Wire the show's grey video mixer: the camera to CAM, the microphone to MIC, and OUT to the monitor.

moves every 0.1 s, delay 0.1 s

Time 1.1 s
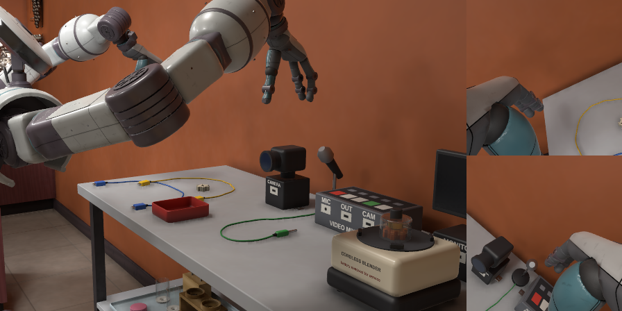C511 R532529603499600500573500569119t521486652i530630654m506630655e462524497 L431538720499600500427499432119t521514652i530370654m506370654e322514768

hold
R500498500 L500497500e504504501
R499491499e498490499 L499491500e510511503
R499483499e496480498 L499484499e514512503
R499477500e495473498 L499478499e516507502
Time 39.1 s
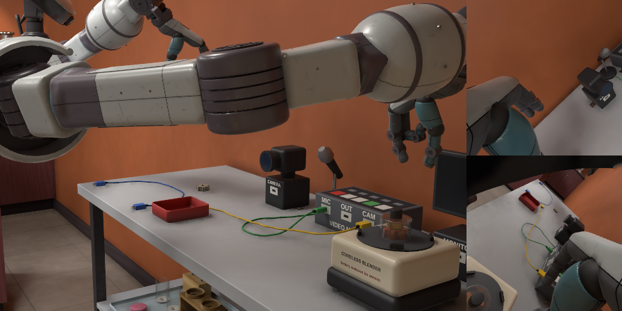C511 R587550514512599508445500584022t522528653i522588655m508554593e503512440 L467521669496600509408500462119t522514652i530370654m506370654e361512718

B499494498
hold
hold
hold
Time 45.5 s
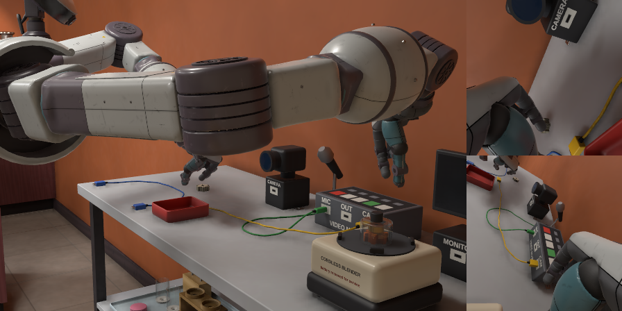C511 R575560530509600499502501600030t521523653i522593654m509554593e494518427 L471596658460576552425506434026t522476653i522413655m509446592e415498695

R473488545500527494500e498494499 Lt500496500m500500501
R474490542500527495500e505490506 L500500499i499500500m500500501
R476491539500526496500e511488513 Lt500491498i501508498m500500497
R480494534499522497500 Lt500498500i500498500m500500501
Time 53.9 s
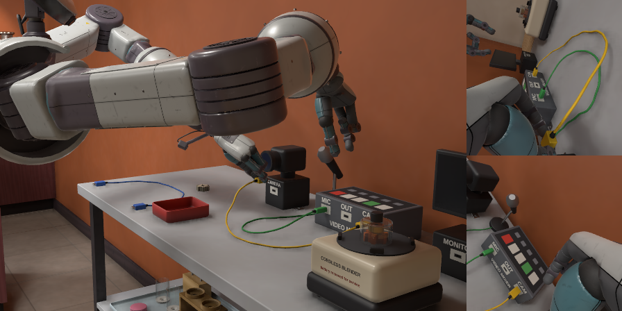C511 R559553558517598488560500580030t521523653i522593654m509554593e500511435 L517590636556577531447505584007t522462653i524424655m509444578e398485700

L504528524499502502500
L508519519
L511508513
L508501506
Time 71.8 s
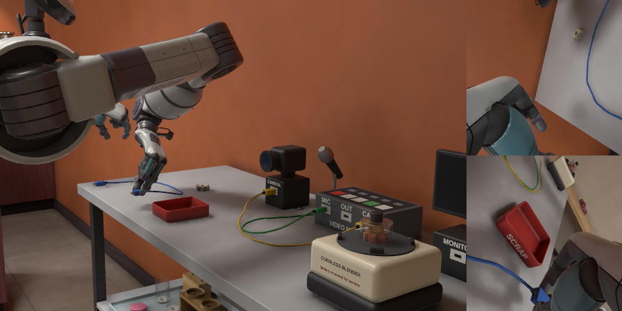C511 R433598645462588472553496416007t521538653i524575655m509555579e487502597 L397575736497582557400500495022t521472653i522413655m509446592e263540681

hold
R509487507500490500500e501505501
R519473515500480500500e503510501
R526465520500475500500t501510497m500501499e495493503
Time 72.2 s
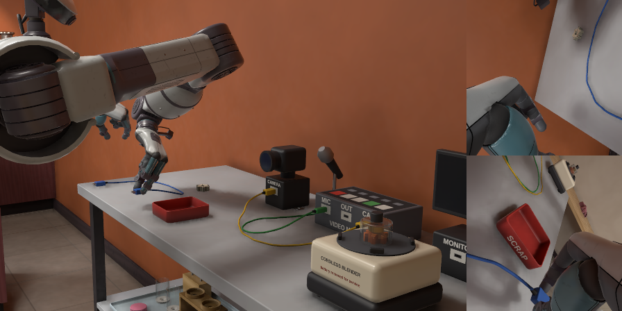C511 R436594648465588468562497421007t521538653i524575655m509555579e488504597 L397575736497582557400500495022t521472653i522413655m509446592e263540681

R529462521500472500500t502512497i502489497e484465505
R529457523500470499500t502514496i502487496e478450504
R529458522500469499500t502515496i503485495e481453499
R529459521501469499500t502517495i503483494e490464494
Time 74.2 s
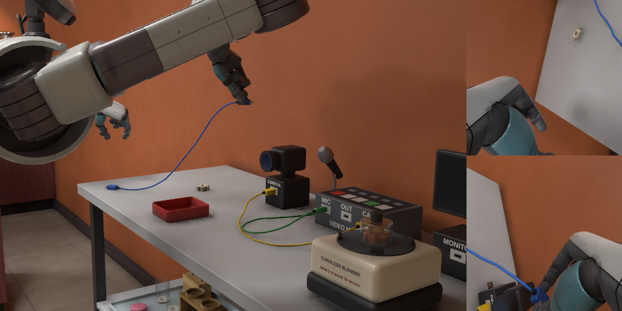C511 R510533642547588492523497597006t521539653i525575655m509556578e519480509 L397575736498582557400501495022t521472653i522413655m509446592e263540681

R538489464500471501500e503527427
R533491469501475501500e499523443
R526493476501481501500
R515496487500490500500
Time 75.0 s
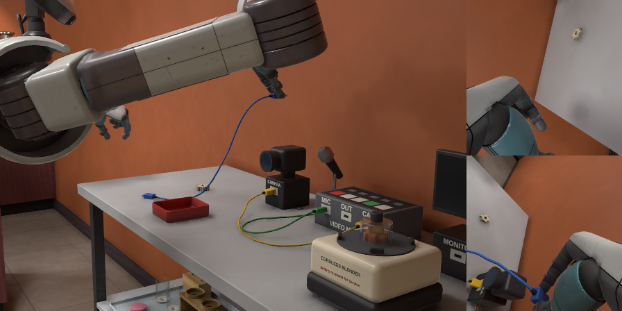C511 R527528627545588514478496597006t521539653i525575655m509556578e519491482 L397575736497582557400500495022t521472653i522413655m509446592e263540681

hold
R501501498t502509498
hold
R500500499
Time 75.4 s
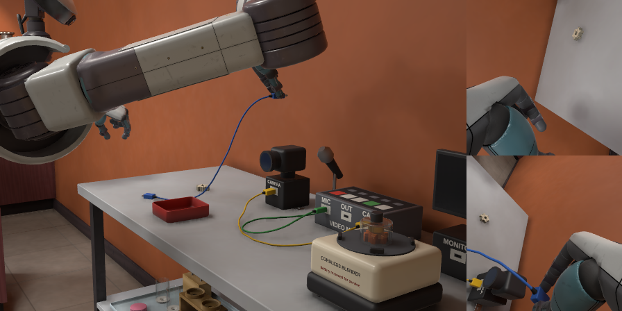C511 R528528627545588514478496598007t522538653i523576656m509556578e519491482 L397575736497582557400500495022t521472653i522413655m509446592e263540681

hold
hold
hold
L518503488501491500500t500499500
L535505477501483500500
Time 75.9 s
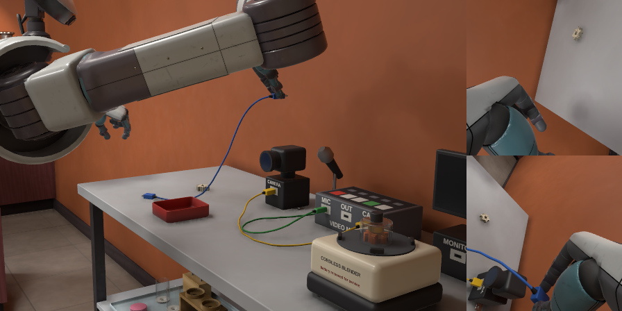C511 R527528627545588514478496598007t522538653i523576656m509556578e519491482 L400576734494582557401501490022t521472653i522413655m509446592e266538684

L542505473502481500500
L540505473502482500500
L537505473502482500500
L534504471502482500500
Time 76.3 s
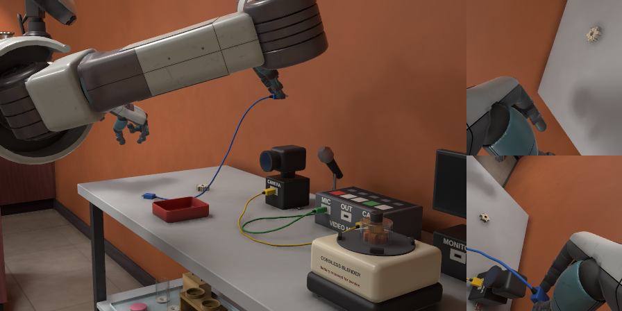C511 R528528627545588513478496598007t522538653i523576656m509556578e519491482 L416578722479580555407501462021t521471653i522413655m509446592e290524703

Rt500508498 L531505468502483500500
L530505466502483500500e583472527
L528505462501482500500e587472521
L525505457501482501500e591476514
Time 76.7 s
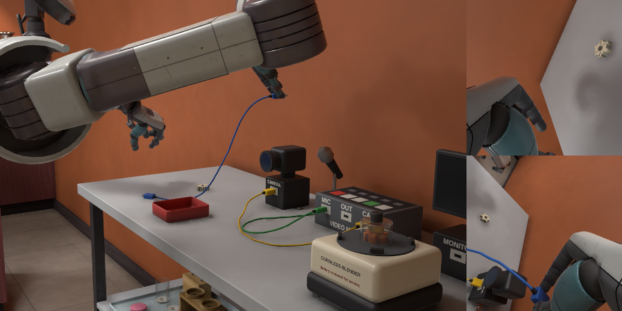C511 R528528627545588513478496598007t521538653i523576656m509556578e519491482 L428580708466580550420504440021t521471653i522413655m509446592e325512715

L520506456501483502500
L516505457501485502500
R499499500500499500500 L512505459501486501500e570494497
L511508460501486501500e574477488
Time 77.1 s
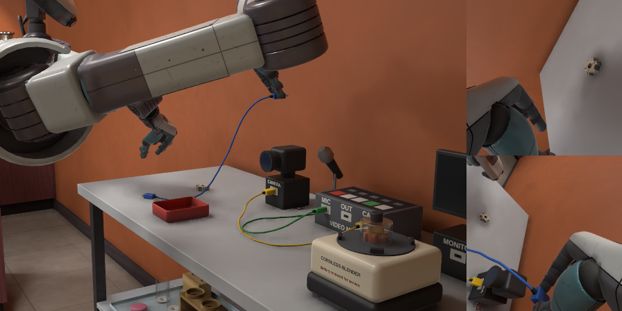C511 R528528627545588514478497597007t521538653i523576656m509556578e519491482 L435583689454578542436505423021t521471653i522413655m509446592e359508716

L511512460501485502500e578464480
L511515460501484502500e577466474
L509521469500485501500e563476474
L505530484500486501500e547488479
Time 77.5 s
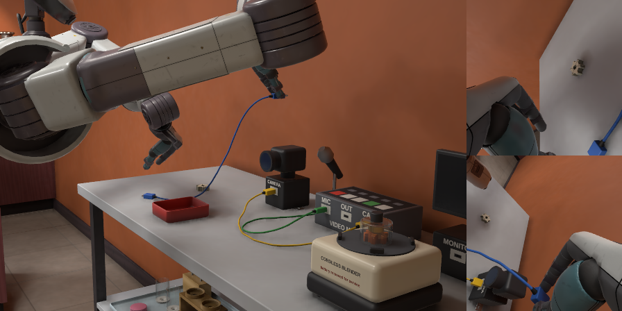C511 R528528626545588514478496597007t521538653i523576656m509556578e519491482 L439589672445577533454506411021t521471653i522413655m509446592e390495707

L500527496500490501500e529494486
L500513500e512497494
L500503500499499500500e502500499
Le499501501
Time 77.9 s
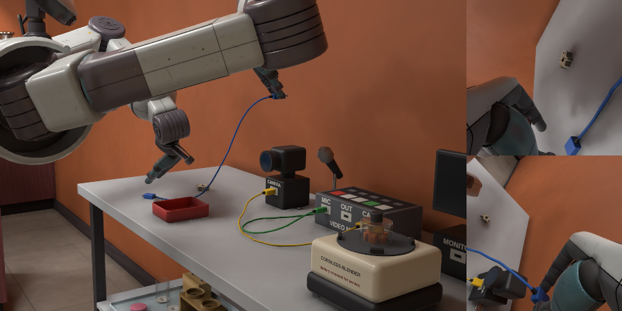C511 R527528627545588514477496597007t521538653i523576656m509556578e519491482 L439597671442576528463506407021t521471653i522413655m509446592e398494703

hold
hold
hold
hold
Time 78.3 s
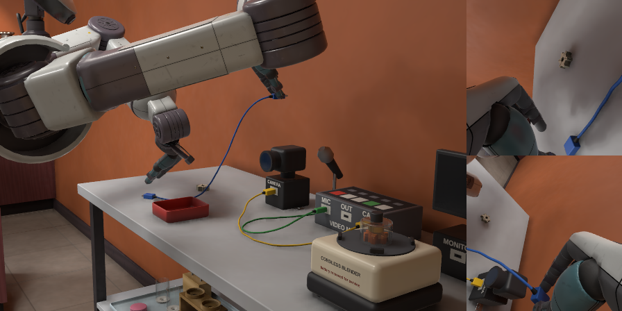C511 R528528627545588514477496597007t521538653i523576656m509556578e519491482 L439597671442576528463505407021t521471653i522413655m509446592e398494703

hold
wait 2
L497510503
L494521505
L494526505e503514502
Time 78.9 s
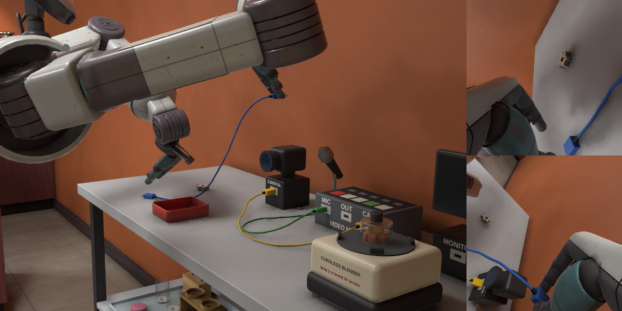C511 R528528626545588514477496597007t521538653i523576656m509556578e519491482 L439600672442576528463505407021t521471653i522413655m509446592e398497704

L496524503t500498500i500501500e503512502
Re500499501 L497519501t500499500i500500501e503511500
L498513500t500495499i500504499
Rt500509498i502489497 L500506500t500498500i500501500
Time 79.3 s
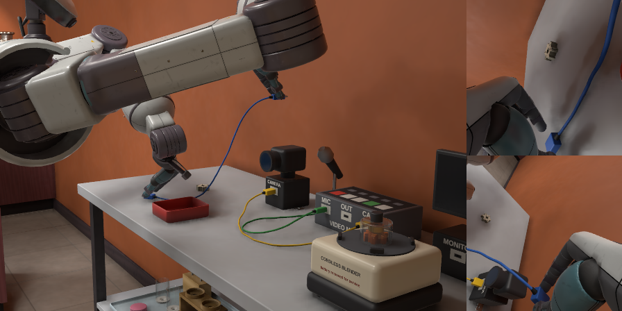C511 R528528627545588514477496597007t521538653i523576656m509556578e519490482 L437609673442576528463505407019t522469653i522413655m509446592e399501704

Rt500508498i502490497 L499504500t500496500i501504500
Lt500497500
Lt500496500i500505500
Lt500496500i500505500
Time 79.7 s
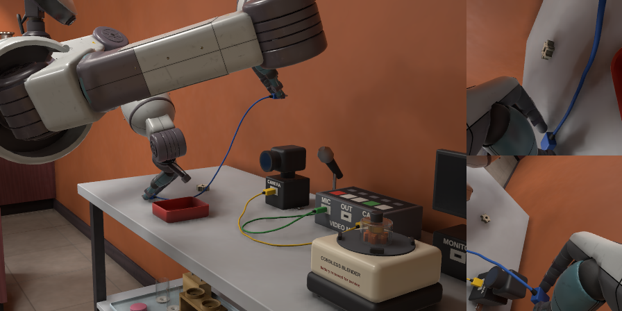C511 R528528627545588514477496597007t520538653i524575655m509556578e519491482 L437610673442576528463505407013t521465653i523417655m509446592e399502704

Lt500496500i500505500
Lt501496500i501505500
Lt501496500i501505500
Lt501496499i501505499
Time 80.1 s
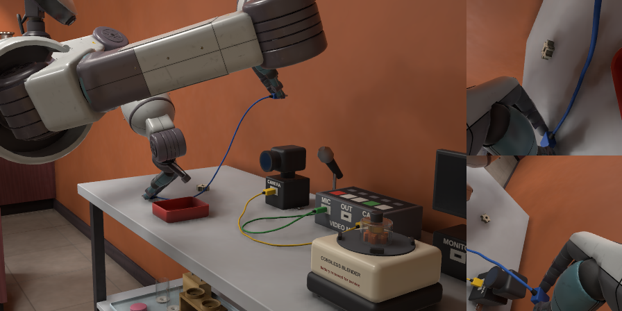C511 R528528627545588514477496597007t520538653i524575655m509556578e519491482 L437610673442576528463505407007t521462654i524422656m509446592e399502704

Lt501489497i501511497m500500497
Lt502483495i503517494m500501496
Lt502489496i502511496m500500496
L500497500t501494498i501506498m500500496
L500492500m500500496
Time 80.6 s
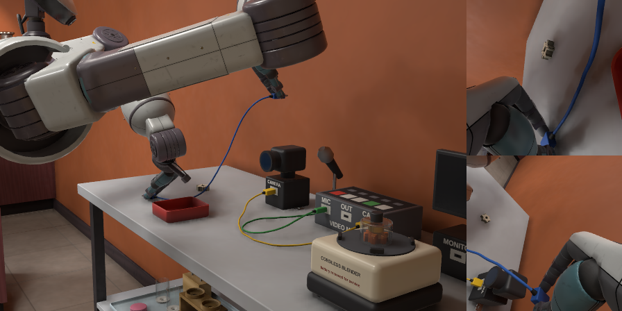C511 R528528627545588514477496597007t520538653i524575655m509556578e519491482 L437610673442576528463505407005t521461653i524424655m509446588e399502704

L500486500m500500496
L500481500m500500496
L500478500e492483500
L500479500m500500496
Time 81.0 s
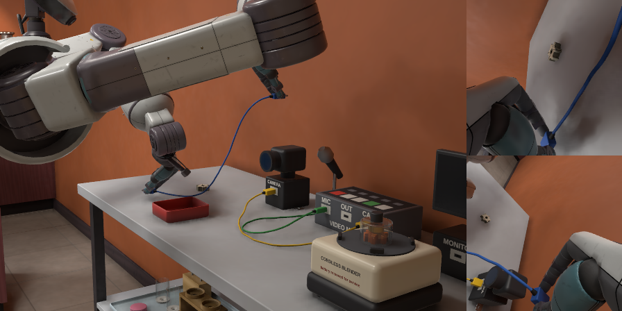C511 R528528627545588514477496597007t520538653i524575655m509556578e519491482 L437603673442577528463505407006t521461653i524423655m509446583e396497705

L500487499
hold
Lm500498499
Rt502509498i501492498
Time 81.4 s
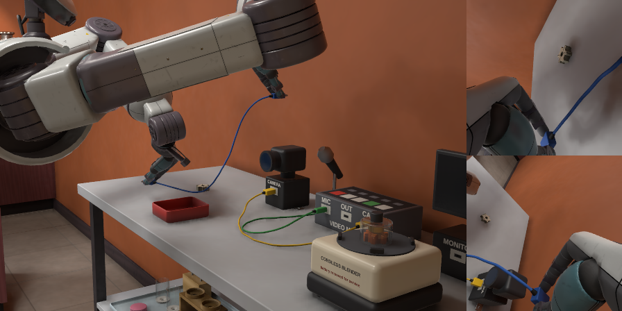C511 R528528626545588514477496597007t520538653i524575655m509556578e519491482 L437599673442576528463505407006t521461653i524423655m509446579e395495704

R501501499 L501497500500501500500
R505504491 L508482498500507500500
R510508482500498500500 L516464495500513500500e495474494
R515511474500497500500 L522450491500517500500e491464492
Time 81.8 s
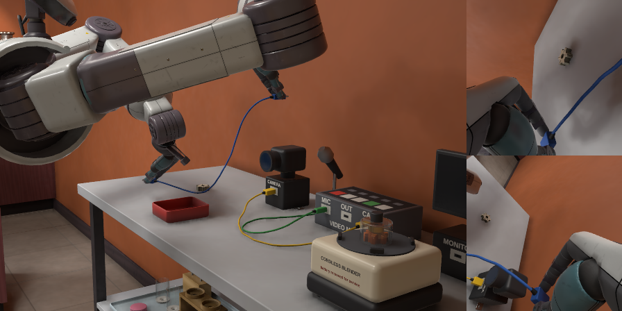C511 R528529625545588514477497597007t521538653i524576656m509556578e519492480 L438596673443576530459505409007t521461653i524423655m509444579e395492704

R518513470500497500500 L526444490500519500500t502492498i501507498e487461491
R520516467500497501500 L528445489500521500500t501491498i501509498e485461490
R521517465500496501500 L531447487500523500500t501489497i501511497e486464489
R526520460500496500500 L536454482500525500500t502487496i502513496e491470488
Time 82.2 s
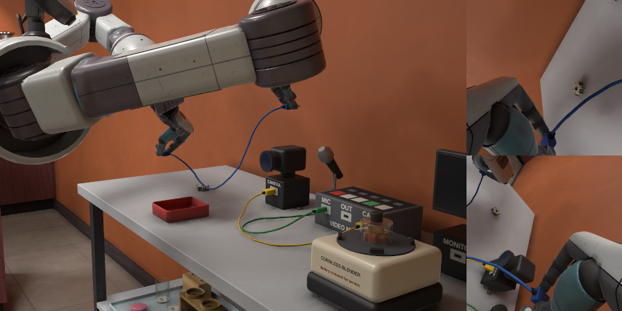C511 R537535611544588516472496596007t521538653i524576656m509556578e516501464 L452570669456576547431505427007t521461653i524423655m509444579e389472699

R530524454499496500500 L540462476500527500500t502486496i502514495e496477489
R533526450499495500500 L544472472500527500500t502484496i503516495e502491495
R533526450500495500500t502510497i501490497 L545480471500527499500e507509502
R533527451500495501500 L544488470500526499500t502484495
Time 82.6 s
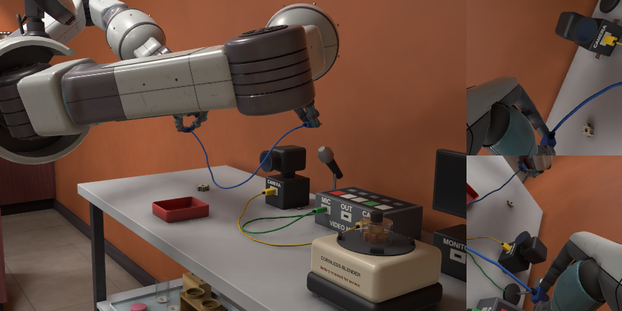C511 R550546591543588519465496594007t521538653i524576656m509556578e509511447 L470555658477576561408505460006t521460653i524424655m509444579e390468696

R533526452499495501500t502509498i501491498 L544493470499526499500e514521504
R533526451499495500500i501490497 L544497469499525500500e515522505
R533526451499495500500i501491497 L544501469499525500500e516515500
R533526451500496500500i502490497 L545502467499525499500e516509497
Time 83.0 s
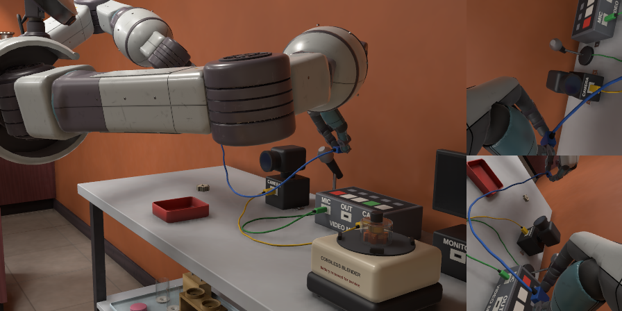C511 R564557570541588523458496591007t521538653i524575655m509556578e502518436 L491552645501576565400504497006t521460653i524423655m509444579e397474696

R533527450500496500500t501509498i501491498 L544504467499525499500e516509496
R532527450499496500500 L544507467499525499500e517512496
R531526450499496500500t501510497i501490497 L544509466499525499500e520515495
R531526450499496499500 L544513466499524500500e522517495
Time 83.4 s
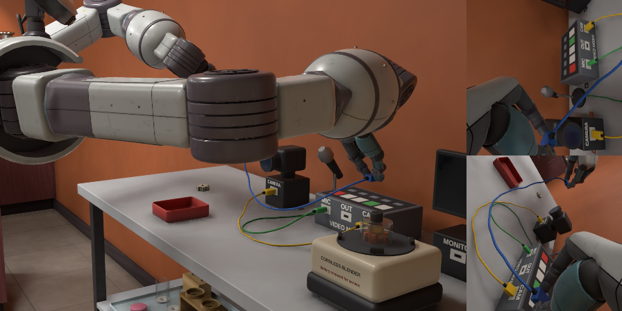C511 R578569548539588526452496588007t521538653i524576656m509556578e497522430 L511553630525576560406504533006t521460653i524423655m509444579e406477693

R530526450499496499500t501509498i502491497 L543518464498524500500e525520493
R526525451499497500500t501510498i502490497 L540525463498522499500e527523492
R521522455499498500500t501512497i502488497 L536530464499520499500e529523489
R516518462499498500500t501510498i501490498 L529530469499516500500e526523490
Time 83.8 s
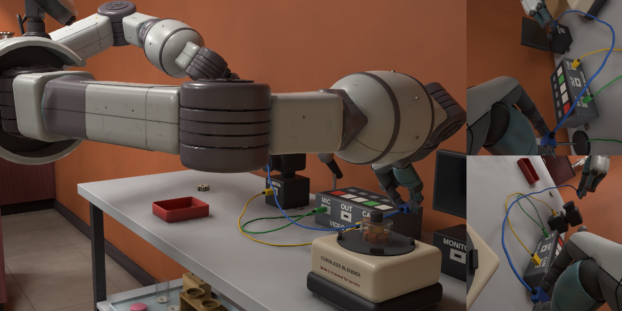C511 R590580526538588528447496585007t521538653i524575655m509556578e495524429 L530561614543576548422504563006t521460653i524423655m509444579e418485688

R512513472t501511497i501488497 L522524477499512500500e520520492
R506507485t501509498i501490497 L511515488498507500500e510514497
L503507497e502507501
Ri502491497 Lt502488497i501514496e500503501
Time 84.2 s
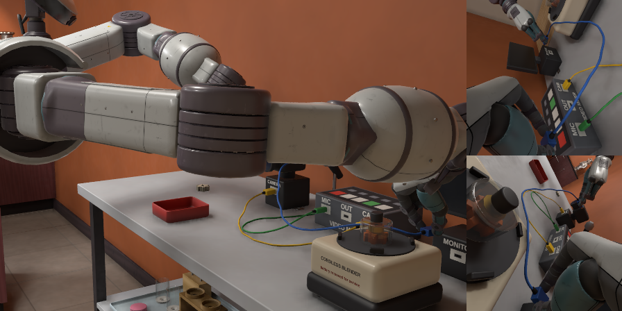C511 R595585516537588528446496584007t521538653i524576656m509556578e495525428 L538569605549576541432504573006t521460653i524423655m509444579e423490685

Lt502493498i500508497m500500499
L500501500t502495499i501507498
hold
Li501506498
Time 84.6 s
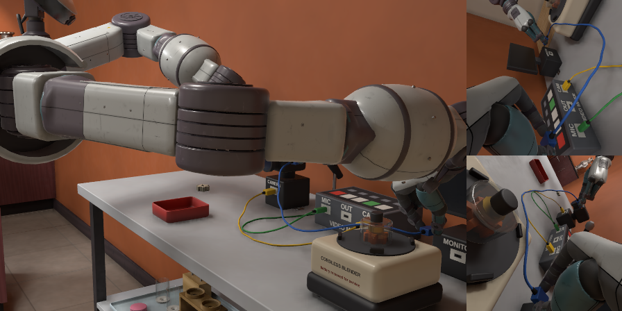C511 R594585516538588528446497584007t521538653i524576655m509556578e495524428 L538569605550577540432505573007t522461653i524423654m509444578e423490686

Lt501493498
hold
hold
hold
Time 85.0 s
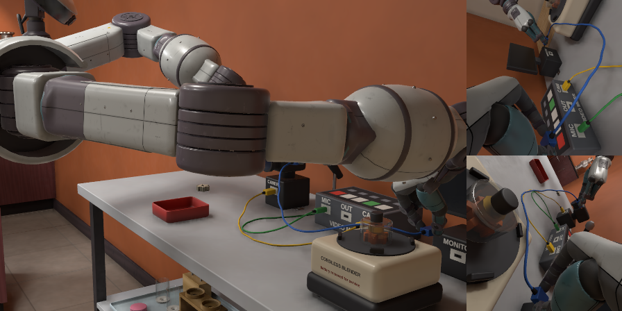C511 R594585516538589528446497584007t521538653i524576655m509556578e495524428 L538569605550577540432505573007t522461653i524423654m509444578e423490686

R500500501
hold
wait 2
R504512496501500499500
R510525493503500499500
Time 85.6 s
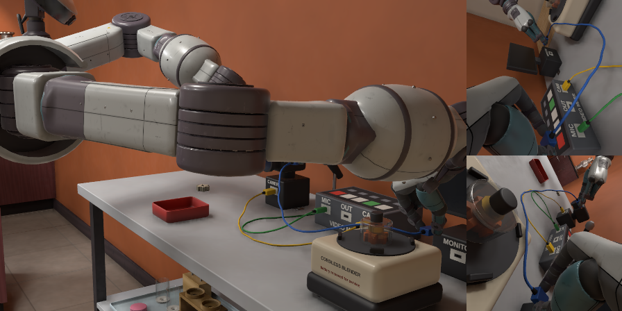C511 R595585516538588528446497584007t521538653i524576655m509556578e495525429 L538569605550577540432505573007t522461653i524423654m509444578e423490686

R515532492503501499500t501510497i501490497
R517531494503501499500t501509498i501491498 Lt500494499
R516520500
R514508505
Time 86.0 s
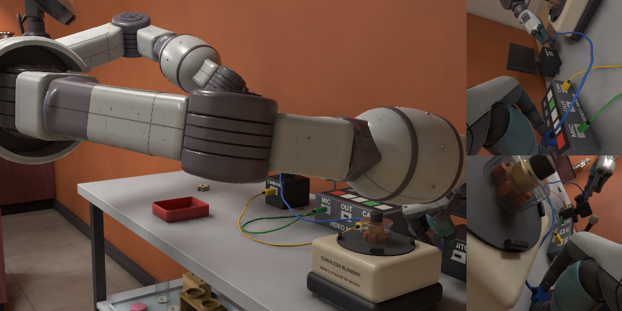C511 R601598514539587531447493584007t521538653i524576656m509556578e499528433 L538569605550577540432505573007t522461653i524423654m509444578e423490686

R508501505t501511497i501489497
R503500502t501509498i501491497
R501499500500501499500
hold
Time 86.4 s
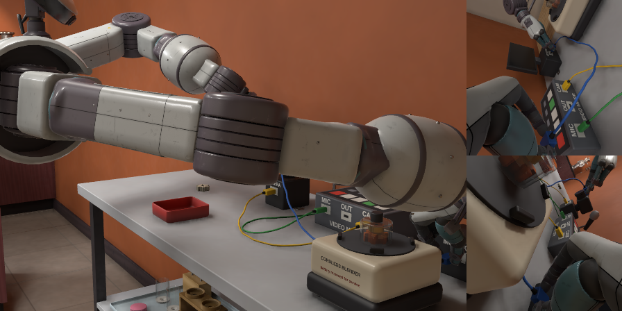C511 R604599515539587531447494584007t521539653i524576655m509556578e501529435 L538569605550577540432505573007t522461653i524423654m509444578e423490686

hold
hold
hold
R500500501497499501500
